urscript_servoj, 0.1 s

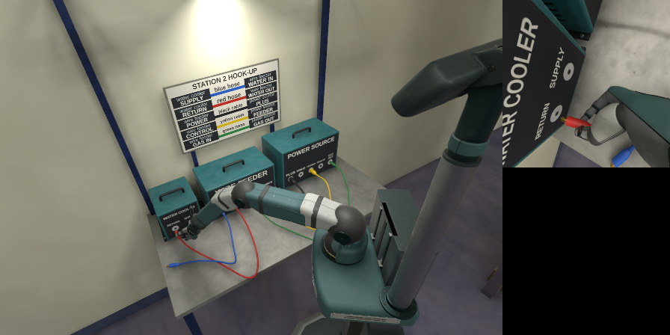R joints 19 81 58 5 149, 789 -241 925, 94 1 -35, -33 -32 -89, 3, tips 15 35 124, 16 60 126, 7 45 62. Torso joints 840. Base. Camera 207 580 1977, 16 -79 -59, -99 -13 -10
servoj([0.3256, 1.4178, 1.0097, 0.0915, 2.6018])
rq_move(247)
set_thumb([0.015, 0.035, 0.124])
set_index([0.016, 0.060, 0.126])
set_middle([0.007, 0.045, 0.062])
set_torso([0.840])
set_base([0.000, 0.000, 0.0000])

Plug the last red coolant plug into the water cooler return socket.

servoj([0.3252, 1.4221, 0.9873, 0.1256, 2.6436])
rq_move(255)
set_thumb([0.022, 0.069, 0.107])
set_index([0.022, 0.025, 0.108])
set_middle([0.007, 0.045, 0.063])
set_base([0.000, 0.000, -0.0005])
